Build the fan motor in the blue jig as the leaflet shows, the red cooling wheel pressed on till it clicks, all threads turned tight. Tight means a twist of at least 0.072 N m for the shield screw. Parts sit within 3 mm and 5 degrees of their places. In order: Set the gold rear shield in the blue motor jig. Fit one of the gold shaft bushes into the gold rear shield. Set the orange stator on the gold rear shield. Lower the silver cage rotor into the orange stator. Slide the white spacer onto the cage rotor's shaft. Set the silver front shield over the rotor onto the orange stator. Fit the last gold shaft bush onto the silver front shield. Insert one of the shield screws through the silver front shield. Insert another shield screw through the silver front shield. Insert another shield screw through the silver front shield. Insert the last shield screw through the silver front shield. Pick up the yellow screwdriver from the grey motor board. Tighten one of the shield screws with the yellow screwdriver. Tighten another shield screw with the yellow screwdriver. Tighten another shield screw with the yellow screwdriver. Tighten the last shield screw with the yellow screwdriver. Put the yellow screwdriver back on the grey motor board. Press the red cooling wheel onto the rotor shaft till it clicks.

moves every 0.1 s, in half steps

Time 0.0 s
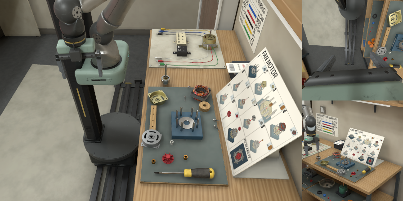C544 R439633420498600497599503510110e488574498

hold
B500497500
B500490500
B500479500
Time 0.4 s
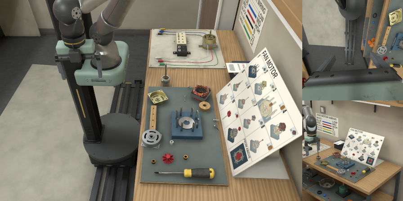C544 R439633417498600497599503510110e488574496

B500469500
B500459500
B500452500
B500445500
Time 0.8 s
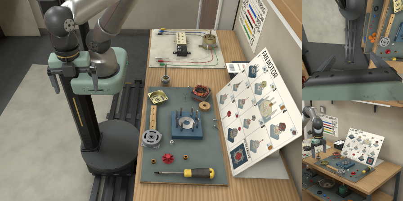C544 R438633398498600497599503510110e487574479

B500440500
B500436500
B500434500
B500434500
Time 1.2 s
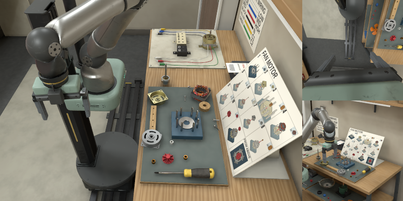C544 R436633369498600497599503510110e486574451

B500436500
B500438500
B500443500
B500449500
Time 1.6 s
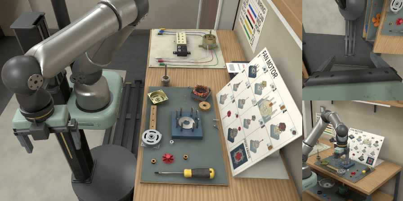C544 R435633345498600497599503510110e484574423

B500456500
B500464500
B500474500
B500484500
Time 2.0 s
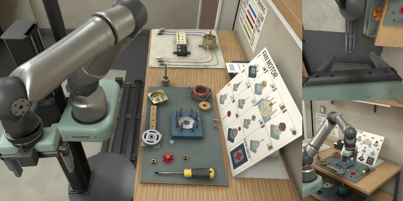C544 R434633328498600498599503510110e484574407

hold
hold
hold
hold
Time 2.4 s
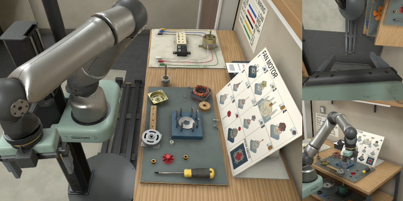C544 R434633328498600497599503510110e483574406

hold
hold
R509504510500486500500
R522510523500468500482
R538518543502444501500
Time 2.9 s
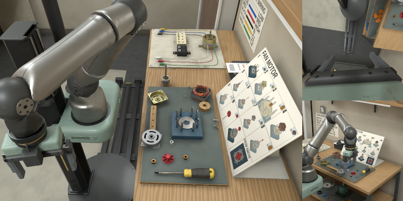C544 R436634330498600497598503522096e483572410

R552524557501424503500
R559528566501414503500
R559528566502410501500
R559528568502410501500
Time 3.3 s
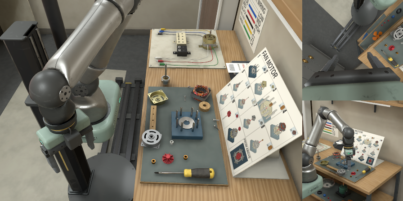C544 R449640343499600497565503576092e479567429

R558528570502410501500
R558530570502410501500
R556530569502410501500
R555528573501410503500
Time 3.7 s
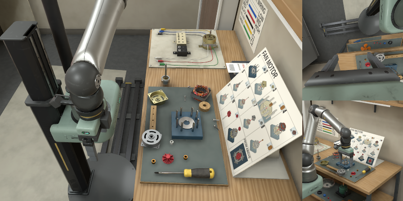C544 R461647359500600497501503600092e473565447

R554528575501410503500e463498567
R554528575502410501500e455496560
R552528574502410501500e453498555
R550528575502410501500
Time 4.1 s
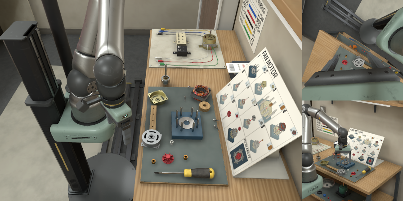C544 R472652373500600497443502582092e464565462

R547528576502410501500
R546530580502410501500e445500540
R545530582502410501500e440498532
R542528583502410501500e441498523
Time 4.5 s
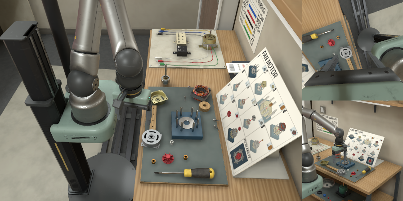C544 R484660393500600498402501517092e452565471

R540528584500410500500e441496515
R537528587500410500500e442494507
R536528589500410500500e444492495
R533528591503412499500
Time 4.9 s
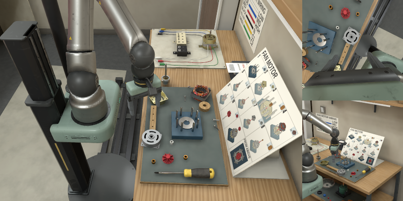C544 R492666412501600498414500450092e440564473

R528530593503412499500
R528530595500410500500
R529530596500410500500e481482453
R529530596503410499500e498476435
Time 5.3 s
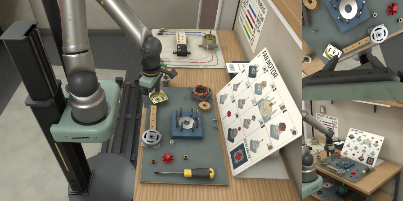C544 R499673434501600499466499406092e432561467

R528532593503410499500e519478430
R529532591501414498500e536486453
R527532584501422498500e542502502
R518536555500448500500e541510521
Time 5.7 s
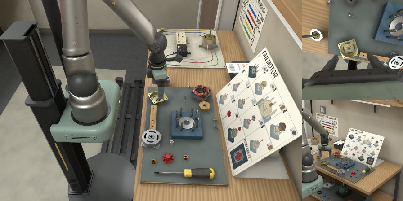C544 R504680454502600500531500405092e439558459

R511536523502478501500
R505522504503494499500
hold
R500500500
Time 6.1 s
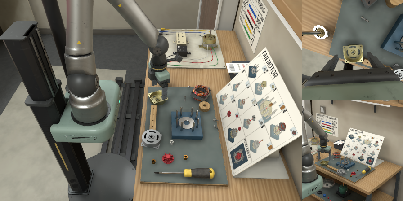C544 R505685457502600501541500409092e444560462

hold
hold
hold
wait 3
R499512497
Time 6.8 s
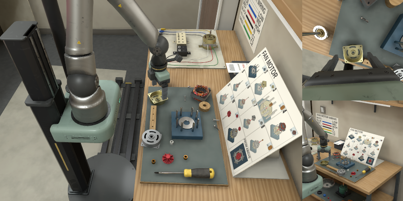C544 R506685457502600501541500409092e444560461

R499524497
R499534497
R499538497
R500534500
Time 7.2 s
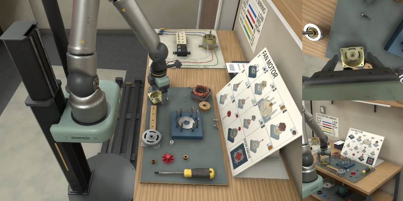C544 R505693456502600501541500409092e449562466

R500524500
hold
R500502500500500500474
hold
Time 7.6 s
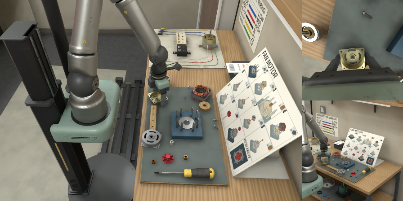C544 R505695456502600501541500409072e452563467

hold
hold
R500498500
R500486500500500500492
R501470498500502500500
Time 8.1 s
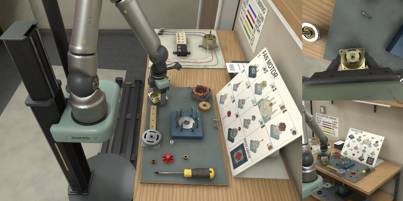C544 R505694456502600501541500409072e451563467

R508448488500504500500e461482473
R520430473500508500500e460480464
R535432449500518500500e482486468
R550446425499526502500e512498485
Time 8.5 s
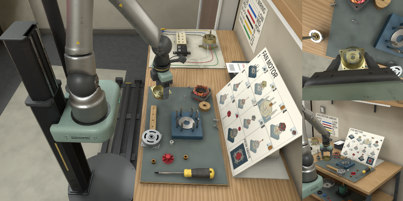C544 R508682452502600501536500407072e444559459

R561464412497528501500e541510504
R565476407498530499500e560516515
R565484407498532499500e574522518
R563490406500530500500e583526513
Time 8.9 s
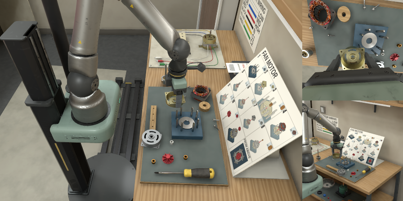C544 R524674430501600500511500401072e457562461

R558502417501526498500e583530506
R547516434499522497500
R525526465498512499500
R508528488
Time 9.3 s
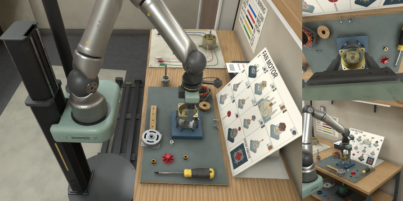C544 R533677415501600500495500400072e473569462

R500518500
hold
hold
hold
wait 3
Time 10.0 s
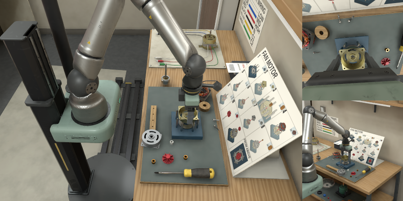C544 R533680415502600499495500400072e474569462

R498506499
R498512499502500501500
R500516500
R500518500
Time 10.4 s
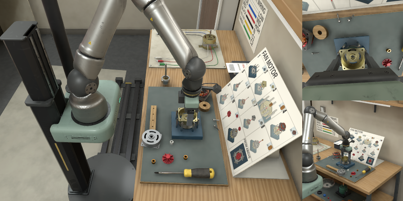C544 R533683415501600500495500400072e476570462

R500526500
R500530500
R500526500
R500516500
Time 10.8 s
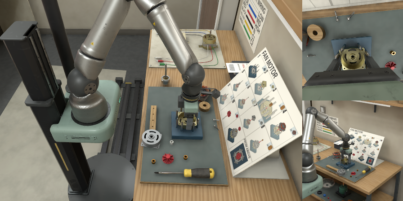C544 R533688415501600500495500400072e480572462

R500508500
hold
hold
R500502500500502500510
R500502500500502500508
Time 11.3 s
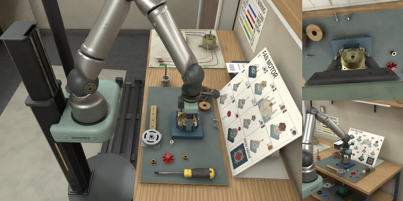C544 R533689415502600500495500400082e480572462

hold
hold
R500492500
R500478500
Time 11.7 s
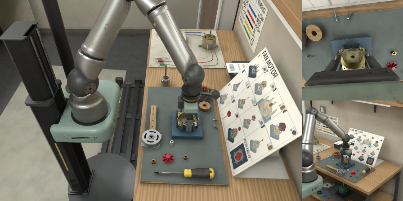C544 R533689415501600500494500400080e480572462

R498456495501500498500e472484501
R497434486499504496500
R491442459494516487500
R481474417489532477500
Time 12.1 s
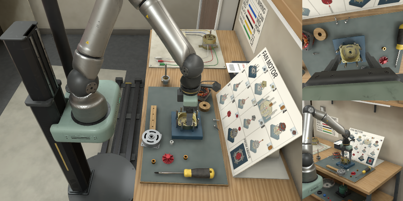C544 R532677411507600498489499401080e471567460

R475500391488540468460e478478460
R473510386489542464460
R477522398491540467460
R481538417493532472486e511494434
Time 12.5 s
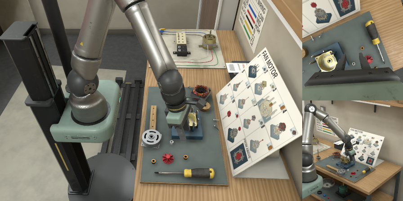C544 R527679387529595485459498409036e468562447

R486546438494522481500e527506448
R495542466496512492500e532512465
R502530488e526510480
R503514499e513504492
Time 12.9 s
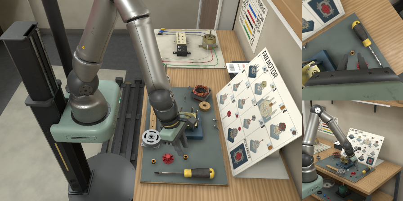C544 R526687379534592480449500414030e474564439

Re503502499
hold
hold
hold
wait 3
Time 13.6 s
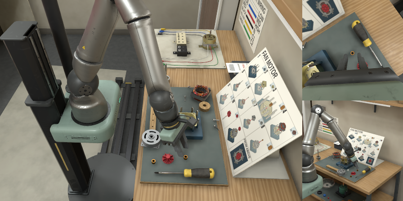C544 R526688379535592480449500414030e474564439

R508516496
R515530493499498497500
R515534493
R510526495e535520498
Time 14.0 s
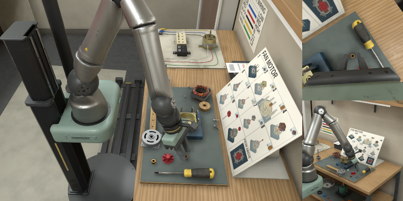C544 R528693378536591479450500413030e479567436

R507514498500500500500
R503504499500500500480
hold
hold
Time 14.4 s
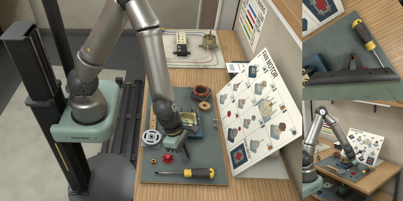C544 R529695377536591480450500413013e482569437

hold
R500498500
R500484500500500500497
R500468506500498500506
